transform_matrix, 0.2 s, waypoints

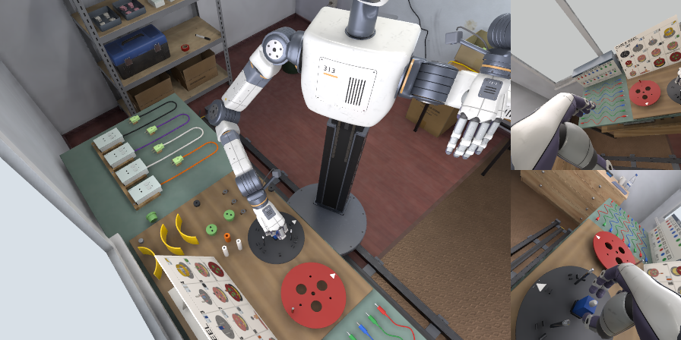R 439 -80 83, -2 0 -100, 40 92 -1, 32, tips 15 23 124, 24 70 125, 6 71 126, -10 40 60, -22 39 54. L 250 300 568, 0 0 -100, -100 0 0, 96, tips 15 12 123, 21 -106 124, 4 -106 125, -13 -107 122, -28 -104 102. Base. Camera 908 164 1177, -49 -32 -81, -46 89 -7
right matrix: -0.916 0.402 -0.018 0.439 0.402 0.916 -0.002 -0.080 0.016 -0.009 -1.000 0.083; gripper: 0.032; thumb: 0.015 0.023 0.124; index: 0.024 0.070 0.125; middle: 0.006 0.071 0.126; ring: -0.010 0.040 0.060; little: -0.022 0.039 0.054
left matrix: 0.000 -1.000 -0.001 0.250 -1.000 0.000 0.000 0.300 0.000 0.001 -1.000 0.568; gripper: 0.096; thumb: 0.015 0.012 0.123; index: 0.021 -0.106 0.124; middle: 0.004 -0.106 0.125; ring: -0.013 -0.107 0.122; little: -0.028 -0.104 0.102
base: 0.000 0.000 0.000

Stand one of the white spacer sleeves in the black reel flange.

right matrix: -0.922 0.386 -0.018 0.436 0.386 0.923 -0.003 -0.086 0.016 -0.009 -1.000 0.122; index: 0.024 0.071 0.125; middle: 0.006 0.070 0.126; ring: -0.010 0.040 0.062; little: -0.022 0.039 0.058
left matrix: 0.000 -1.000 0.000 0.250 -1.000 0.000 0.000 0.300 0.000 0.000 -1.000 0.568
